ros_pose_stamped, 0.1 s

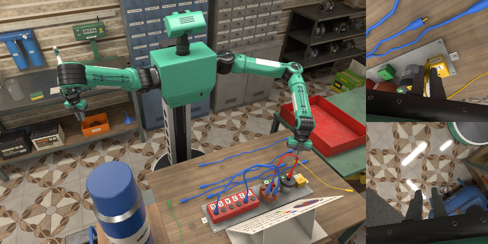R -38 -617 240, 1 0 -100, 50 87 0, 17. L 623 401 119, 24 -18 -95, 61 79 0, 10. Base. Camera 1209 -430 1128, -72 26 -65, 36 93 -3
right_pose: {position: {x: -0.0376, y: -0.6174, z: 0.2401}, orientation: {x: 0.259, y: 0.966, z: 0.002, w: 0.002}}
right_gripper: {position: 0.0173}
left_pose: {position: {x: 0.6231, y: 0.4007, z: 0.1188}, orientation: {x: 0.318, y: 0.936, z: -0.049, w: 0.143}}
left_gripper: {position: 0.0100}
base: {forward: 0.0000, left: 0.0000, turn_left: 0.000}

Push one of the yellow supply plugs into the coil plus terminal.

right_pose: {position: {x: -0.0377, y: -0.6175, z: 0.2397}, orientation: {x: 0.259, y: 0.966, z: 0.002, w: 0.002}}
left_pose: {position: {x: 0.6551, y: 0.3710, z: 0.1358}, orientation: {x: 0.348, y: 0.901, z: -0.094, w: 0.243}}
left_gripper: {position: 0.0001}
base: {forward: 0.0001, left: -0.0001, turn_left: 0.000}
